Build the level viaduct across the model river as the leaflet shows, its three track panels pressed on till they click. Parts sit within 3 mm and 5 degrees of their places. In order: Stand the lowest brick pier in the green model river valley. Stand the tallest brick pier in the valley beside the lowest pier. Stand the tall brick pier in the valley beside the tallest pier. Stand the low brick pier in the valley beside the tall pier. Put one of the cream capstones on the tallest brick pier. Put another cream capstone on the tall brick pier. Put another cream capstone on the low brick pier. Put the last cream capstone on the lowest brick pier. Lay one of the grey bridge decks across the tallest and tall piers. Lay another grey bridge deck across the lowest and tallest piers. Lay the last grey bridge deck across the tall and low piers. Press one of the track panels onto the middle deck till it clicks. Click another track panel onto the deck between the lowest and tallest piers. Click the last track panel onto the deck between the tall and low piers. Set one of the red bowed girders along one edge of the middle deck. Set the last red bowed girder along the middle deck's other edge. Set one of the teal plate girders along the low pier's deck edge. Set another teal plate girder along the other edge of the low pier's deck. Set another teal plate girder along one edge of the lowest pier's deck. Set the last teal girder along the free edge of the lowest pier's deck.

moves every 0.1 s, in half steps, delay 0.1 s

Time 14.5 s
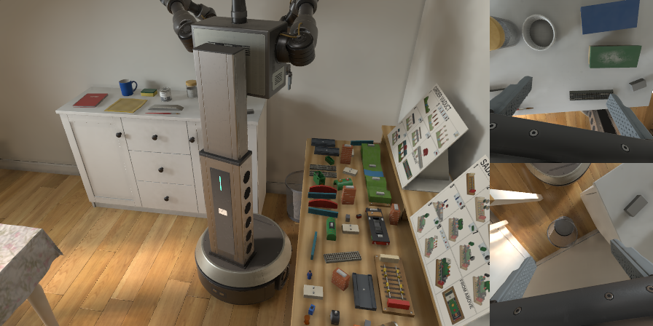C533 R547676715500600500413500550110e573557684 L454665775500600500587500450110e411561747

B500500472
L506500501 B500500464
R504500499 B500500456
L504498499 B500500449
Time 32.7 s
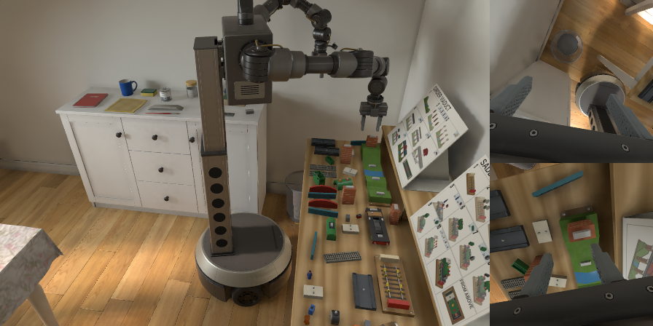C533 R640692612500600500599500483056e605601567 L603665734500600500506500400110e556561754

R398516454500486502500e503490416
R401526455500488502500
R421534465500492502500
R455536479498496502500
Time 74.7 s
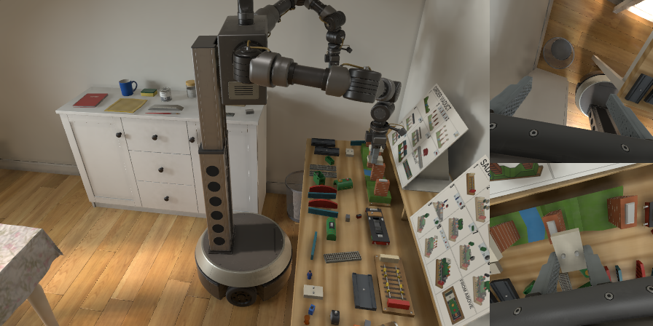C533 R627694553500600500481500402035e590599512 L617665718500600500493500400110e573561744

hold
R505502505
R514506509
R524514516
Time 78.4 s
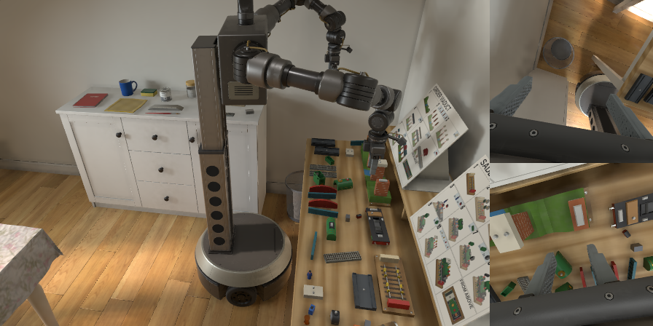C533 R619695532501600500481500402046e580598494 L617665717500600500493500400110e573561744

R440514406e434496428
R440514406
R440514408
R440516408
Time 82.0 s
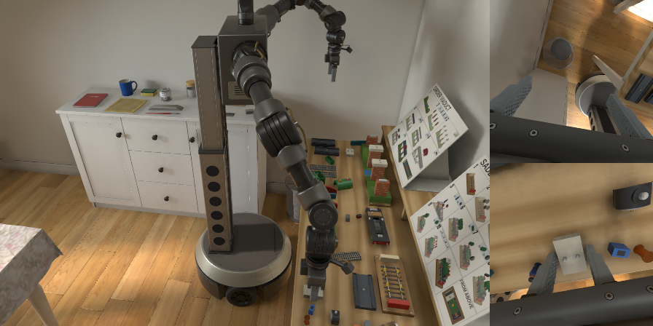C533 R546726421499600500483500401042e521610458 L617665717500600500493500400110e573561744

hold
R500498500500500498460
R502500500500500500460
R500500500500500500460
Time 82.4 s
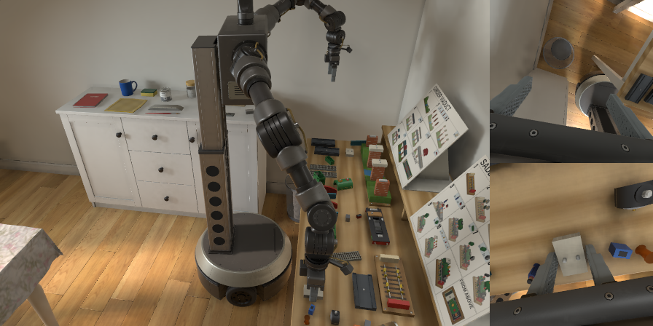C533 R546727421500600500483500401037e521611459 L617665718500600500493500400110e573561744

R500500502500500500490
R498500500500500500490
R500500500500500500490
hold
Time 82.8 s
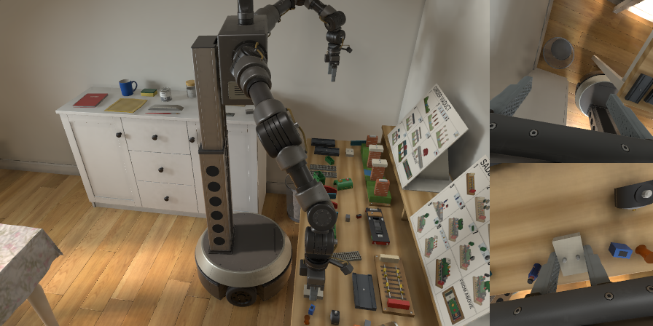C533 R546727421500600500483500401035e521611458 L617665718500600500493500400110e573561744

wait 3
R502484500
R502462502
R509434512
R518420529
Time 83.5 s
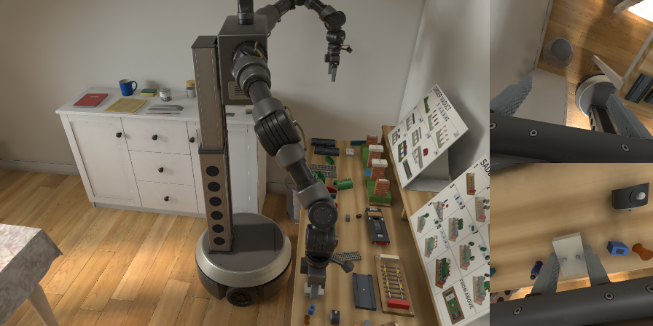C533 R546723421500600500483500401035e519608458 L617665717500600500493500400110e573561744

R538434553
R557458576
R567476588
R570484590
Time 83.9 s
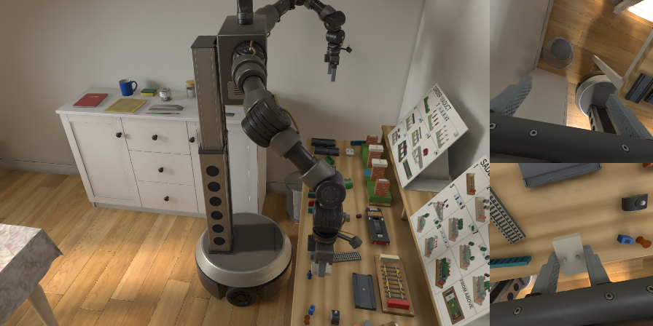C533 R554710431500600500483500401035e513600456 L617665718500600500493500400110e573561744

R570486592
R568484592
R566484590500502500500
R566484590e558496512
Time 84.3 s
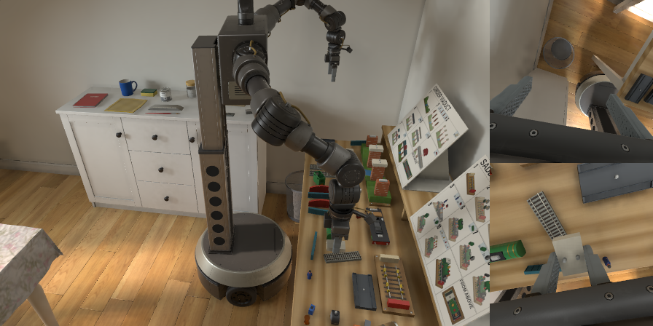C533 R568706451500600500483500401035e520600457 L617665718500600500493500400110e573561744

R568486590e567498517
R570486590e568500521
R567486588e568500525
R567484588e574498530
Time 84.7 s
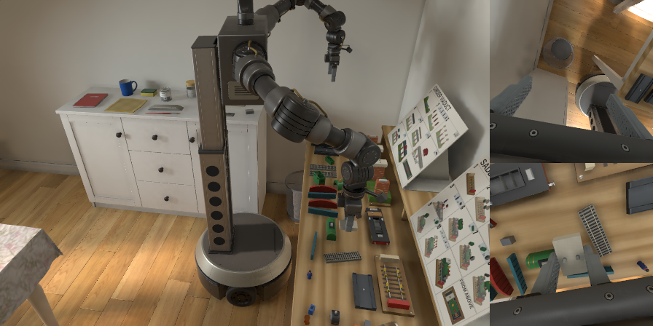C533 R583703470500600500482500402035e533600460 L617665718500600500493500400110e573561744

R568484592
R566484590
R568484590502502500500
R568484590
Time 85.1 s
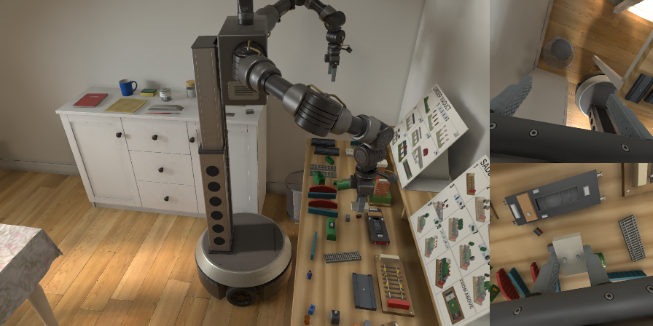C533 R597700489500600500482500402035e549600467 L617665718500600500493500400110e573561744

R568484590
R567486588
R567486588e575494568
R562486583
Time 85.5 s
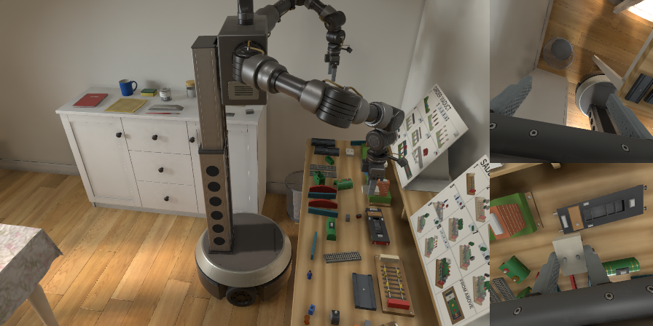C533 R612697508500600501481501402035e566600479 L617665718500600500493500400110e573561744

R546488564
R529492541
R514496518500500498500
hold
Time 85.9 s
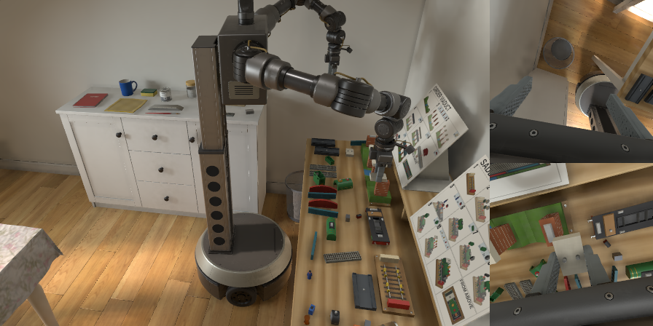C533 R622694522500600500481500402035e577599491 L617666718500600500493500400110e573561744

hold
hold
R505502505
R514506509
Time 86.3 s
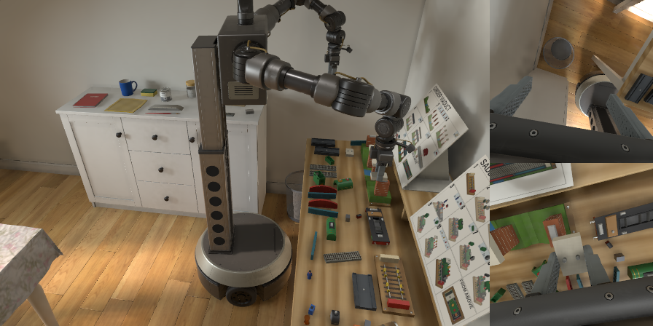C533 R623694523501600500481500402035e577600492 L617665718500600500493500400110e573561744

R523512514
R530516518
R528514517498502500500
R519510512
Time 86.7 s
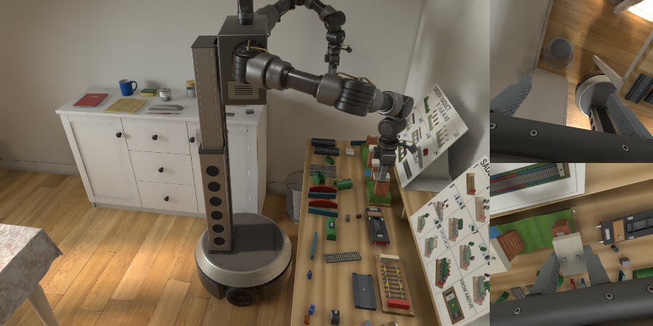C533 R627697525500600500481500402035e581601496 L617665718500600500493500400110e573561744

R509512506500500500500
R502516502
R500516498
R500512498
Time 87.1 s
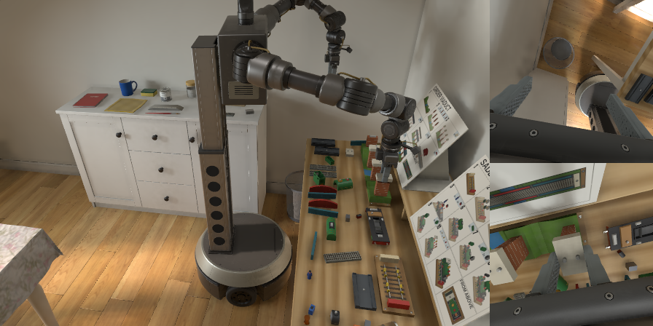C533 R630699527500600500480500402035e583603500 L617665718500600500493500400110e573561744

R500508500
R500508502
hold
hold
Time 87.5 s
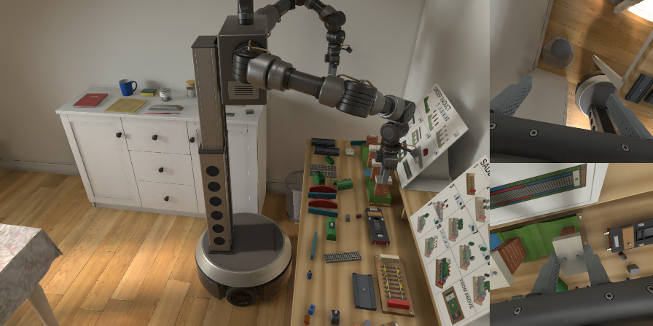C533 R630701527500600500481500402035e583604500 L617665718500600500493500400110e573561744

hold
R500502498500500500511
hold
hold
R500500500
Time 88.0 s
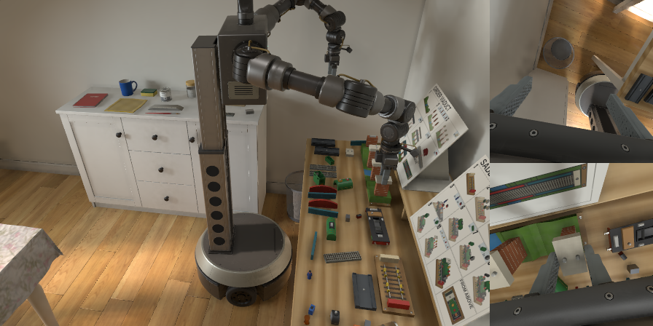C533 R630702527500600500481500402045e583605500 L617665718500600500493500400110e573561744

hold
hold
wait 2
R500486500
R499470504
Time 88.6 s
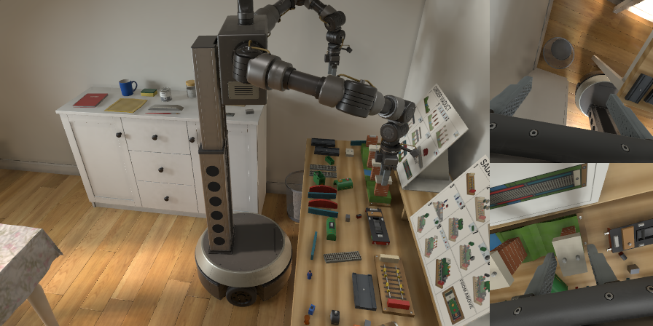C533 R630702527500600500481500402046e583605500 L617665718500600500493500400110e573561744

R494454522
R489448545
R483468573
R480492592
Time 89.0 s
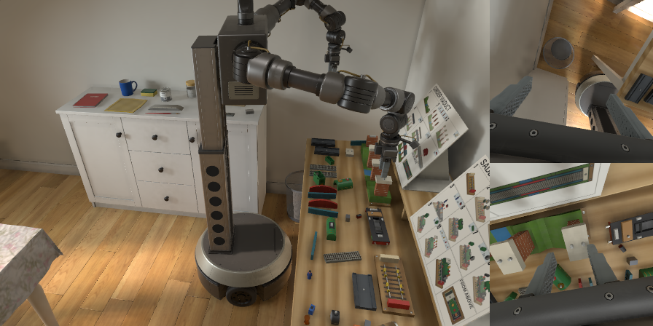C533 R629693532500600500480500402046e583600500 L617665717500600500493500400110e573561744

R478510599
R479516596
R480530592e524520558
R480542590
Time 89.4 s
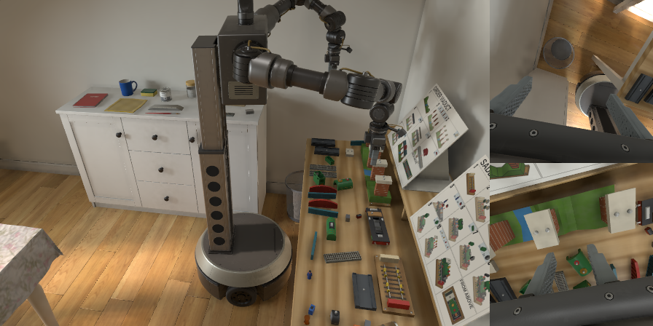C533 R625694552500600500481500402046e588602509 L617665718500600500493500400110e573561744

R481550586
R482554581
R483558575
R484554569
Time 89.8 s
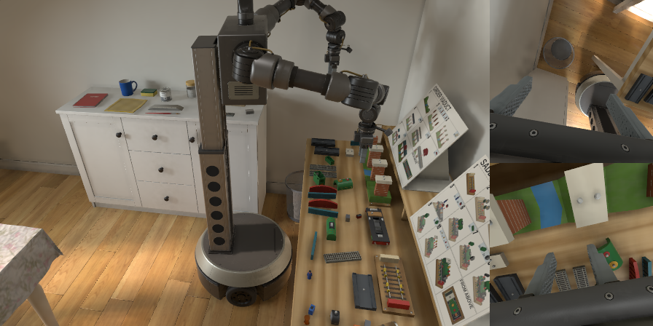C533 R621704570500600500481500402046e592610523 L617665718500600500493500400110e573561744

R489540553
R493524534
R495512515
hold
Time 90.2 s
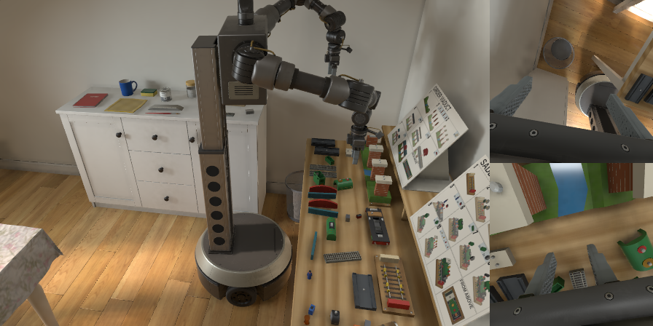C533 R618713582500600500481500402046e593617534 L617665718500600500493500400110e573561744

hold
hold
B500500501
B500500510
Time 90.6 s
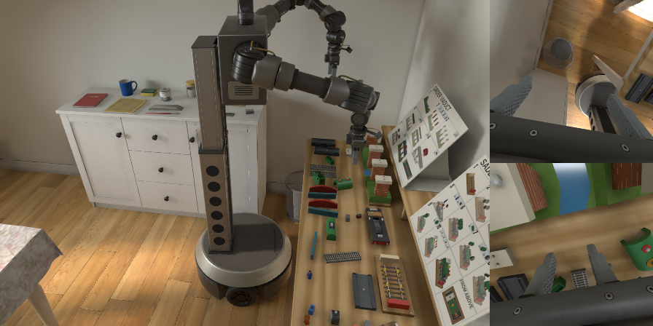C533 R618713582500600500481500402046e593617534 L617665718500600500493500400110e573561744

B500500527
R500498502 L498500502 B500500545
R499498506 L495500507 B500500556
B500500560
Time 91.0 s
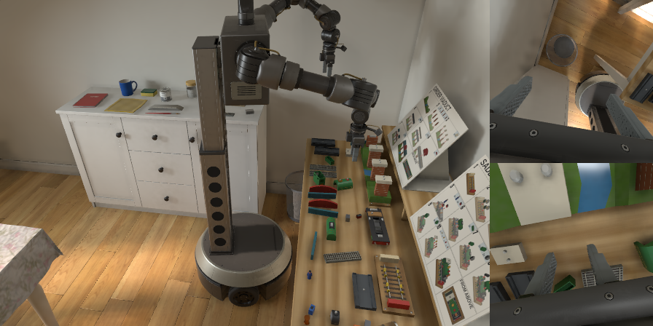C533 R621713594500600500490500400046e602617547 L607665729500600500503500400110e557561754

B500500556
B500500545
B500500529
L503498493
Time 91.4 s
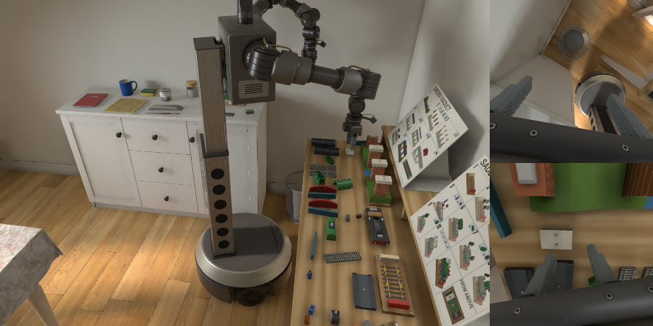C533 R622713615500600500505500400046e610617562 L589665746500600500517500402110e540561761

R503500493 L505500495
R501500496
hold
hold
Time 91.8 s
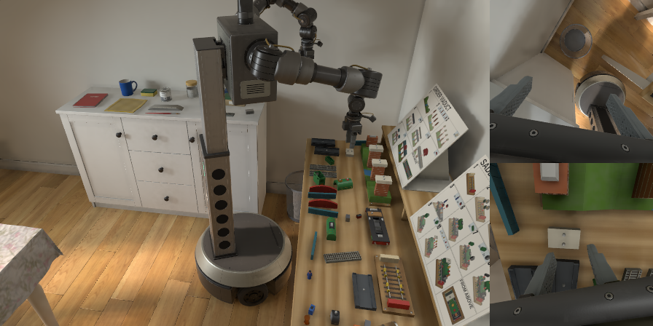C533 R622713616500600500506500400046e611617563 L587665747500600500519500402110e538561762

hold
R500500500
hold
hold
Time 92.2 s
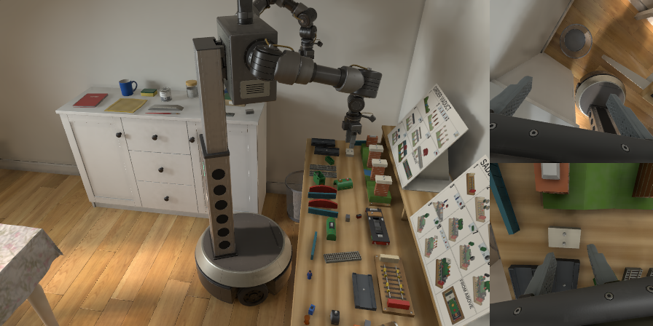C533 R622713616500600500506500400046e611617563 L587665747500600500519500402110e538561762

hold
R500500502500508500521
R503502505500516500500
R508504511500528500500
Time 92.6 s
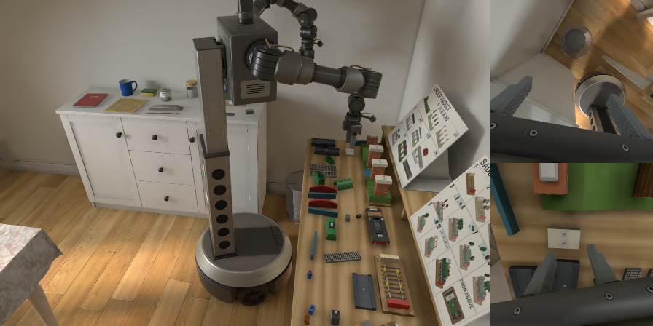C533 R622713616500600500504500400046e611617563 L587665747500600500519500402110e538561762

R511504512500536500500
R508504511500532500500
R506502507500520500500
R503500504500510500500
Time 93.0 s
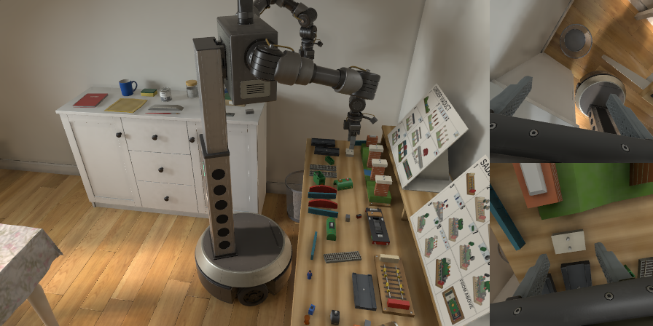C533 R624714618500600500482500402067e610619566 L587665747500600500519500402110e538561762

hold
hold
R500514500
R500528500502502498500
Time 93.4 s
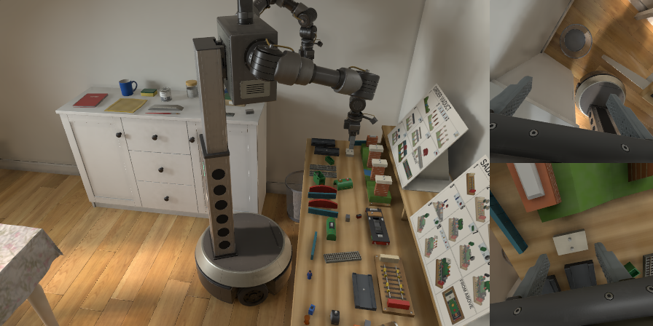C533 R624714619500600500478500403067e610620566 L587665747500600500519500402110e538561762

R500544500
R500552500
R500544500
R500528500
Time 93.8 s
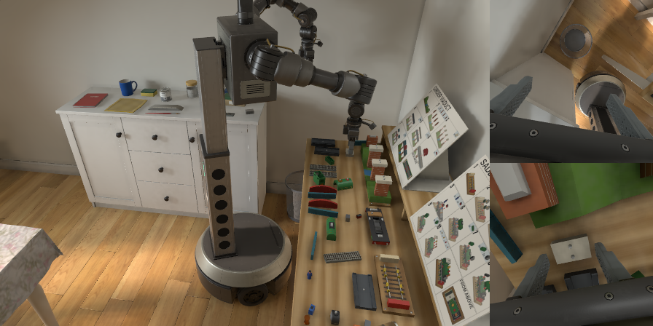C533 R625723619500600500477500403067e608625568 L587665747500600500519500402110e538561762

R500514500
hold
hold
R500498500500500500460
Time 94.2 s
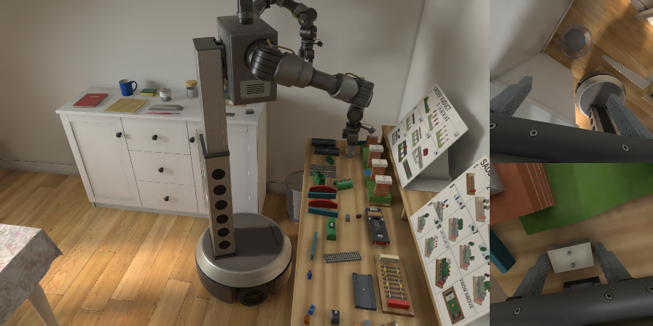C533 R624727619501600500477500403067e607627569 L587665747500600500519500402110e538561762

R500498500500500500460
R500500500500500500460
R500500500500500500460
R500500500500500500490
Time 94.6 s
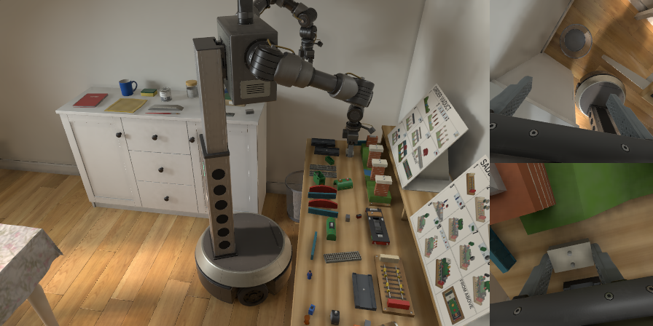C533 R625727619500600500477500403055e607627569 L587665747500600500519500402110e538561762

R500500500500500500490
R500500498500500500490
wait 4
R500486500
R500466500
R502438502
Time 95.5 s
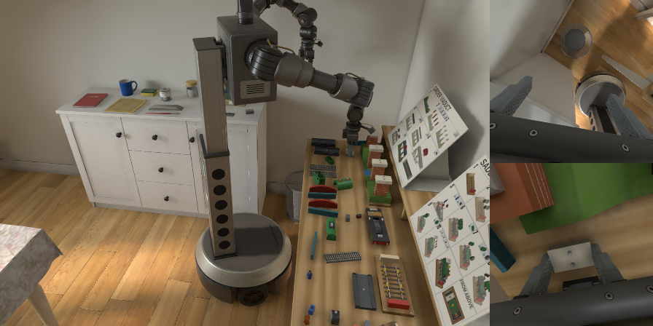C533 R624726619501600500477500403055e607627569 L587665747500600500519500402110e538561762

R504418501498504502500
R513422501498524502500e515450495
R517436503500548500500e514450499
R521448504500562500500e511452506
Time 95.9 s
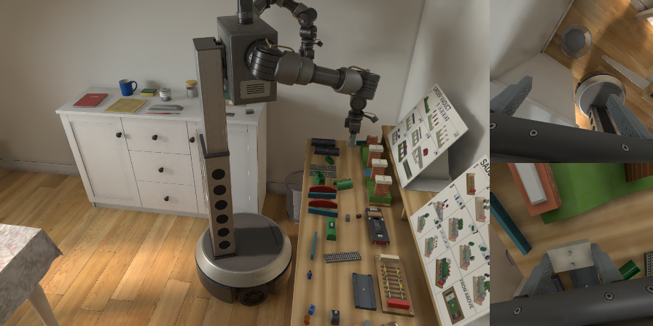C533 R626711619500600500470500405055e610618566 L587665747500600500519500402110e538561762

R525454503500564500500e508460509
R527460504500566502500e507464515
R527466504500568502500e505470515
R527474504500566500500e503474516
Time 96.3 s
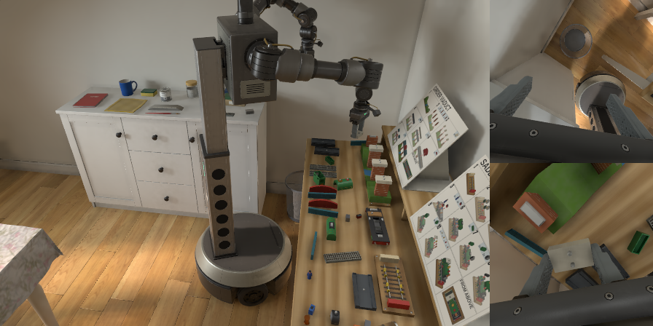C533 R631701620500600500430500429055e612609567 L587665747500600500519500402110e538561762

R526480505500566500500e502470518
R525484503500566500500e502476520
R527486503500566498500e499480516
R525490503500566500500e497488515
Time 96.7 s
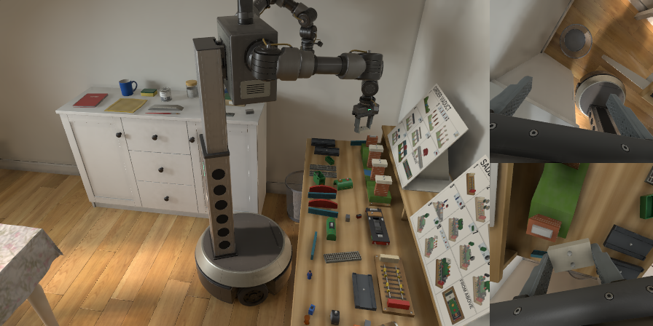C533 R637696621500600500403500477055e612602572 L587665747500600500519500402110e538561762

R524490505500560500500
R519492502500546500500
R513496501500530500500
R506498501500514500500
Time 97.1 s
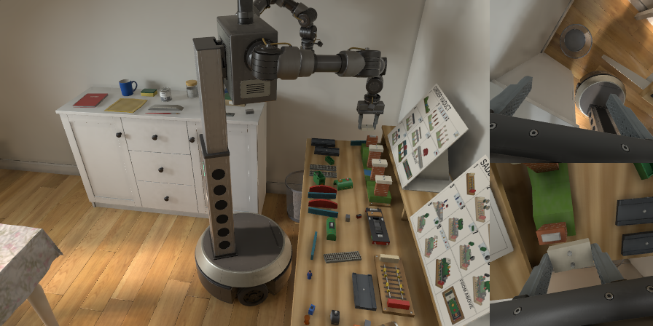C533 R642694622500600500401500513055e612602574 L587665747500600500519500402110e538561762

hold
hold
hold
R503504495
R510508488
